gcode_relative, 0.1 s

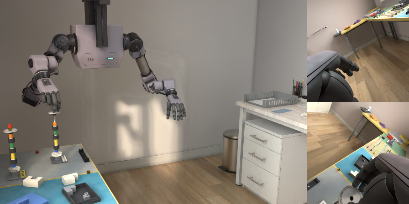R 511 -352 1011, -1 3 -100, 97 22 0, 28, tips 15 26 124, 22 68 125, 5 68 125, -11 40 66, -27 38 60. L 402 307 861, 21 -17 -96, -97 4 -22, 96, tips 15 12 123, 26 -105 124, 5 -106 125, -16 -106 122, -40 -102 103. Base. Camera 2037 -574 1379, -88 41 -22, 42 91 0

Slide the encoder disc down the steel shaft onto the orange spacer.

T1 G91 G1 X0.1 Y-0.2 Z-2.2 A0.2 B-0.1 C0.0 S27.3
T1 M100 (middle) 0.0 -1.0 0.0
